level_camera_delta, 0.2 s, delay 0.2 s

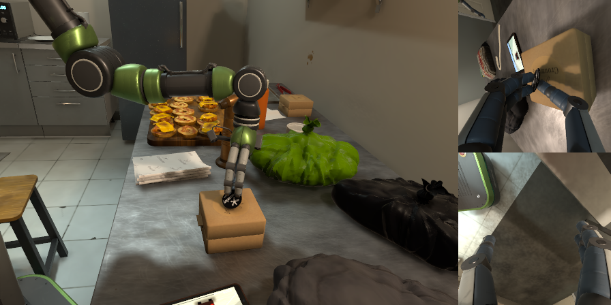R -320 447 51, 0 100 0, 81 0 -59, 126, tips 0 -75 146, 12 74 147, -12 74 147. L 33 361 547, -15 69 -71, 14 72 68, 3, tips 0 11 144, 12 -9 146, -12 -9 146. Camera 1271, 3 45 90, 100 -6 0

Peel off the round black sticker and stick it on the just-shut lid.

R500500500500500500500 L501511503535500493501t500500500i500500500m500500500
